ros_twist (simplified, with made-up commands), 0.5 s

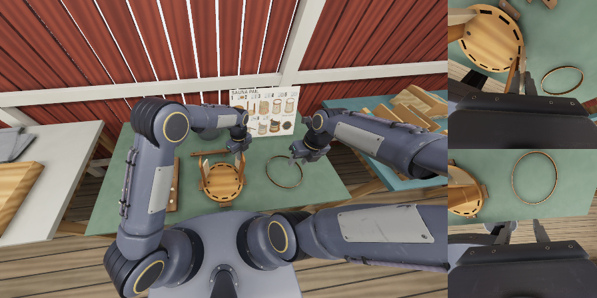R 297 -337 259, 0 0 -100, 0 -100 0, 45. L 411 -138 164, -18 -10 -98, 51 -86 0, 9. Base. Camera 44 -12 771, 57 -7 -82, -13 -99 0

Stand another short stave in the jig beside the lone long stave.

right_twist: {linear: {x: 0.000, y: 0.000, z: 0.000}, angular: {x: 0.00, y: 0.00, z: 0.00}}
right_gripper: {position: 0.045}
left_twist: {linear: {x: -0.010, y: 0.014, z: -0.009}, angular: {x: 0.00, y: -0.01, z: 0.01}}
left_gripper: {position: 0.000}
cmd_vel: {linear: {x: 0.000, y: 0.000}, angular: {z: 0.000}}
